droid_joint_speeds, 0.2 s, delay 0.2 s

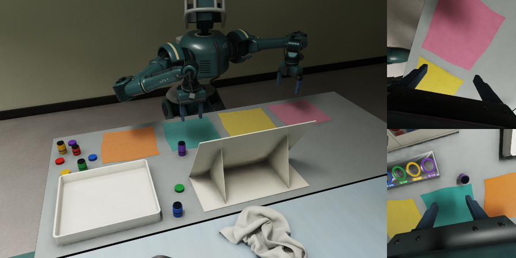R joints 77 66 -58 118 95 -110 66, 382 -297 169, -1 0 -100, -25 -97 1, 66. L joints 97 59 -82 115 -81 101 -33, 399 251 169, -1 0 -100, 100 0 -1, 110. Torso joints 260. Base. Camera 1354 -868 807, -73 43 -53, 52 85 -2

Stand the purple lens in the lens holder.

[0.00, -0.01, 0.00, 0.00, 0.00, 0.00, 0.01, 0.40, 0.00, 0.01, 0.00, 0.00, 0.00, 0.00, -0.01, 0.00, 0.000, -0.033, -0.114, 0.00]
